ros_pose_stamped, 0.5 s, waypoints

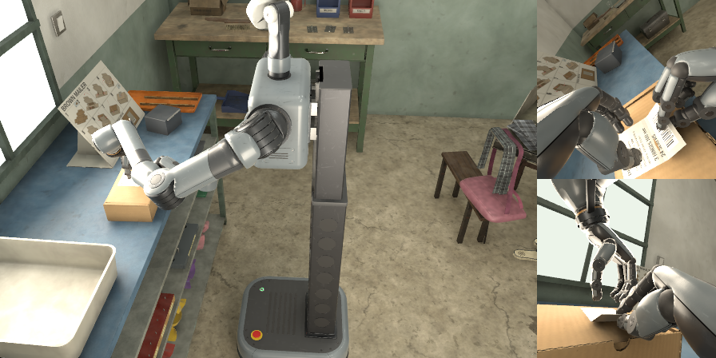R 521 -42 930, 85 2 -53, 46 -52 72, 0, tips 16 40 123, 24 51 125, 6 44 69, -13 41 60. L 581 -40 954, 0 1 -100, -7 100 1, 35, tips 17 -21 124, 26 -72 125, 6 -72 125, -15 -73 121. Base. Camera -42 1313 1981, 8 -79 -61, -100 -8 -2
right_pose: {position: {x: 0.5208, y: -0.0421, z: 0.9304}, orientation: {x: 0.761, y: 0.433, z: 0.426, w: 0.229}}
right_gripper: {position: 0.0000}
right_thumb: {thumb_x: 0.0157, thumb_y: 0.0402, thumb_z: 0.1232}
right_index: {index_x: 0.0238, index_y: 0.0512, index_z: 0.1250}
right_middle: {middle_x: 0.0056, middle_y: 0.0441, middle_z: 0.0687}
right_ring: {ring_x: -0.0133, ring_y: 0.0412, ring_z: 0.0605}
left_pose: {position: {x: 0.5814, y: -0.0399, z: 0.9538}, orientation: {x: -0.033, y: 0.999, z: 0.007, w: 0.002}}
left_gripper: {position: 0.0348}
left_thumb: {thumb_x: 0.0170, thumb_y: -0.0209, thumb_z: 0.1237}
left_index: {index_x: 0.0258, index_y: -0.0724, index_z: 0.1248}
left_middle: {middle_x: 0.0056, middle_y: -0.0721, middle_z: 0.1250}
left_ring: {ring_x: -0.0149, ring_y: -0.0726, ring_z: 0.1210}
base: {forward: 0.0000, left: 0.0000, turn_left: 0.000}

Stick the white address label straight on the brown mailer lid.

right_pose: {position: {x: 0.5210, y: -0.0424, z: 0.9303}, orientation: {x: 0.761, y: 0.433, z: 0.426, w: 0.229}}
right_thumb: {thumb_x: 0.0164, thumb_y: 0.0432, thumb_z: 0.1223}
right_index: {index_x: 0.0239, index_y: 0.0486, index_z: 0.1237}
right_middle: {middle_x: 0.0056, middle_y: 0.0441, middle_z: 0.0679}
left_pose: {position: {x: 0.5765, y: -0.0404, z: 0.9316}, orientation: {x: -0.033, y: 0.999, z: 0.006, w: 0.002}}
left_gripper: {position: 0.0344}
left_thumb: {thumb_x: 0.0166, thumb_y: -0.0214, thumb_z: 0.1242}
left_index: {index_x: 0.0255, index_y: -0.0727, index_z: 0.1250}
left_ring: {ring_x: -0.0152, ring_y: -0.0725, ring_z: 0.1210}
